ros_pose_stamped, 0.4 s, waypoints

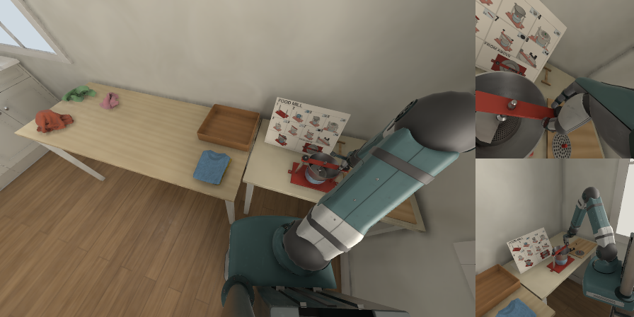R 433 -337 176, 0 0 -100, 72 -69 0, 14, tips 17 27 124, 15 69 125, 7 44 75. Base. Head 2 56. Camera 10 175 864, 55 2 -83, 3 -100 0
pose: {position: {x: 0.4332, y: -0.3367, z: 0.1761}, orientation: {x: -0.919, y: -0.394, z: 0.001, w: 0.002}}
gripper: {position: 0.0139}
thumb: {thumb_x: 0.0172, thumb_y: 0.0274, thumb_z: 0.1241}
index: {index_x: 0.0150, index_y: 0.0686, index_z: 0.1253}
middle: {middle_x: 0.0067, middle_y: 0.0440, middle_z: 0.0745}
base: {forward: 0.0000, left: 0.0000, turn_left: 0.000}
head: {pan: 0.028, tilt: 0.983}

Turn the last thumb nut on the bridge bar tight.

pose: {position: {x: 0.4089, y: -0.3708, z: 0.1758}, orientation: {x: -0.935, y: -0.354, z: 0.000, w: 0.000}}
gripper: {position: 0.0161}
thumb: {thumb_x: 0.0157, thumb_y: 0.0256, thumb_z: 0.1241}
index: {index_x: 0.0149, index_y: 0.0686, index_z: 0.1253}
middle: {middle_x: 0.0067, middle_y: 0.0439, middle_z: 0.0746}
base: {forward: -0.0001, left: 0.0000, turn_left: 0.000}
